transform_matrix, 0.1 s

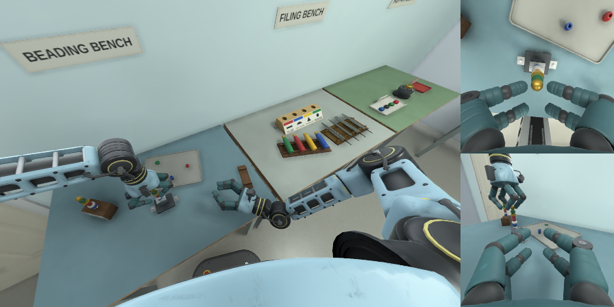R 360 -24 97, 56 83 0, 83 -56 -1, 18, tips 19 -17 132, 19 17 131, -19 17 131, -19 -17 131. L 379 189 120, 0 0 -100, 39 -92 0, 23, tips 19 19 109, 19 -20 109, -19 -19 109, -19 19 109. Base. Camera 126 -16 620, 59 -13 -79, -21 -98 0
right matrix: 0.004 0.830 0.558 0.360 -0.007 -0.558 0.830 -0.024 1.000 -0.007 0.003 0.097; gripper: 0.018; thumb: 0.019 -0.017 0.132; index: 0.019 0.017 0.131; middle: -0.019 0.017 0.131; ring: -0.019 -0.017 0.131
left matrix: 0.920 0.393 0.000 0.379 0.393 -0.920 0.002 0.189 0.001 -0.002 -1.000 0.120; gripper: 0.023; thumb: 0.019 0.019 0.109; index: 0.019 -0.020 0.109; middle: -0.019 -0.019 0.109; ring: -0.019 0.019 0.109
base: 0.000 0.000 0.000

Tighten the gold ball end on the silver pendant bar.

right matrix: 0.003 0.830 0.558 0.360 -0.007 -0.558 0.830 -0.024 1.000 -0.006 0.004 0.097; gripper: 0.019; thumb: 0.019 -0.018 0.132
left matrix: 0.490 0.872 0.002 0.387 0.872 -0.490 0.002 0.180 0.003 0.000 -1.000 0.120; ring: -0.019 0.019 0.108
